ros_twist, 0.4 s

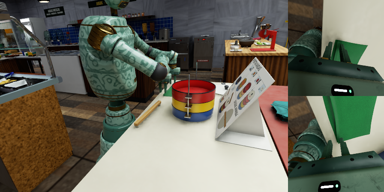R 326 64 34, 1 0 -100, 95 -30 1, 24. L 393 272 24, 0 0 -100, 96 -29 0, 24. Base. Camera 389 -1020 446, -17 91 -38, 99 15 -7

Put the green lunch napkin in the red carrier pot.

right_twist: {linear: {x: 0.000, y: 0.001, z: 0.205}, angular: {x: 0.00, y: 0.00, z: 0.00}}
right_gripper: {position: 0.024}
left_twist: {linear: {x: 0.000, y: -0.040, z: 0.108}, angular: {x: 0.01, y: 0.00, z: -0.54}}
left_gripper: {position: 0.024}
cmd_vel: {linear: {x: 0.000, y: 0.000}, angular: {z: 0.000}}
